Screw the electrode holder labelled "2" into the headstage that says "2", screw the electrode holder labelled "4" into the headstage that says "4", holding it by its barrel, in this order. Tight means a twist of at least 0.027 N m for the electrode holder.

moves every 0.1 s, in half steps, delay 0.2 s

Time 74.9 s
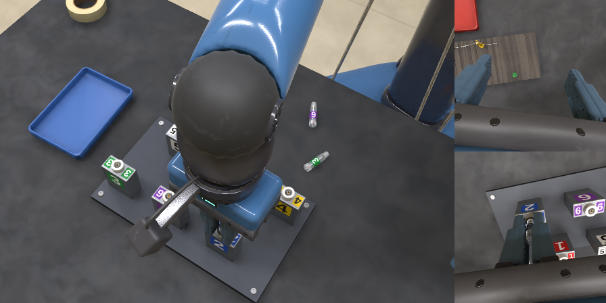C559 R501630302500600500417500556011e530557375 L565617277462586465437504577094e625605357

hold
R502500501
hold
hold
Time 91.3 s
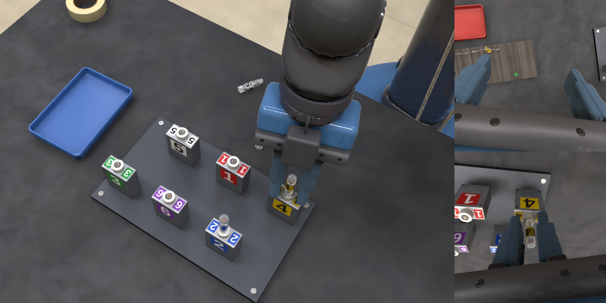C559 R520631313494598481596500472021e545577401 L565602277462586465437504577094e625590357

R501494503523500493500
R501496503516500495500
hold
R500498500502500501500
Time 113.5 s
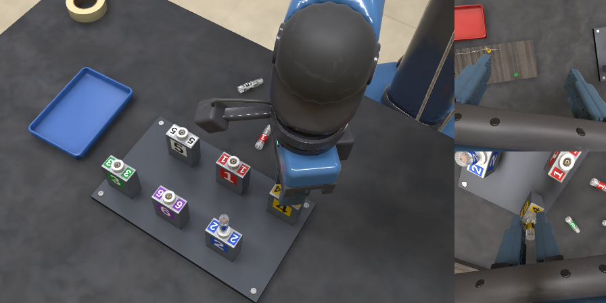C559 R520630313500600500471500596017e542567390 L565602277462586465437504577094e625590357

R501498503500440500500
hold
R500500500
R500500500500500500497
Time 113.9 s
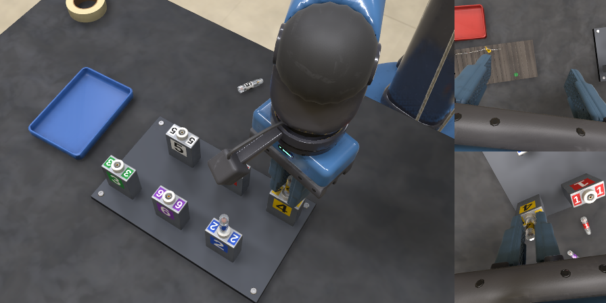C559 R520630313500600500431500572017e542567390 L565602277462586465437504577094e625590357

hold
hold
hold
R500500500500500500497
hold
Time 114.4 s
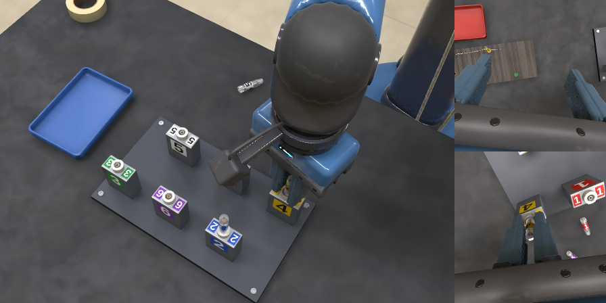C559 R520630313500600500431500572014e542567390 L565602277462586465437504577094e625590357

R500498500500500500497
hold
hold
hold
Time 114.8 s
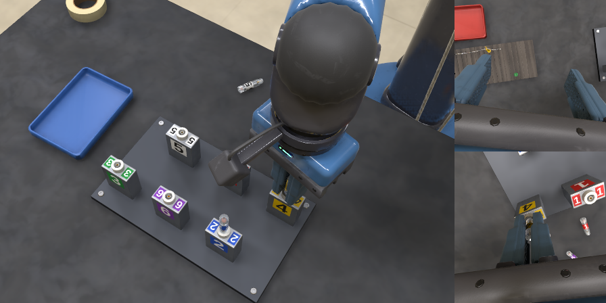C559 R520630313500600501431500572010e542567390 L565602277462586465437504577094e625590357

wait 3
R500496500
hold
hold
R500496500497544501500
R500496500499588502500
R500496500500604500500
R500496500500604500500
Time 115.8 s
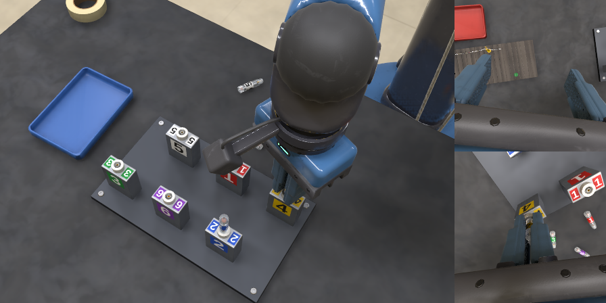C559 R520630313500600500458500591010e542568390 L565602277462586465437504577094e625590357

R500496500500604500500
R500496500500604500500
R500496500500602500500
R500496500499602502500
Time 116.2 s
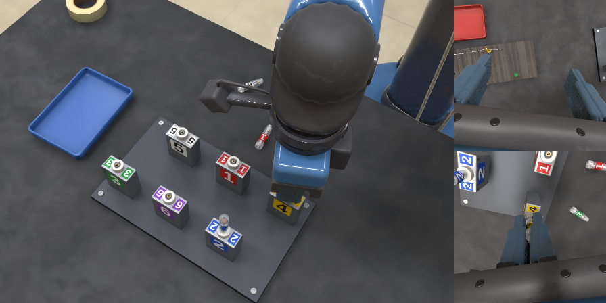C559 R520630313500600500535500593010e542567390 L565602277462586465437504577094e625590357

R500496500499604502500
R500496500500604500500
R500496500500604500500
R500496500500604500500
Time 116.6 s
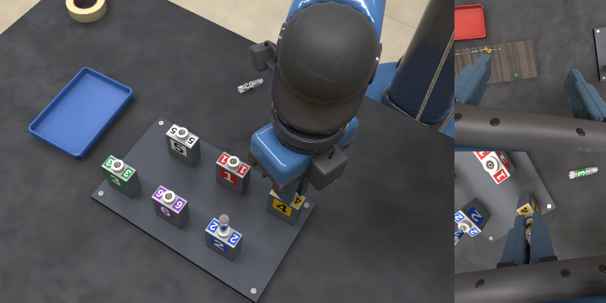C559 R520630313500600500591500541010e542568390 L565602277462586465437504577094e625590357

R500498500500602500500
R500498500500602500500
R500498500500604500500
R500498500500604500500
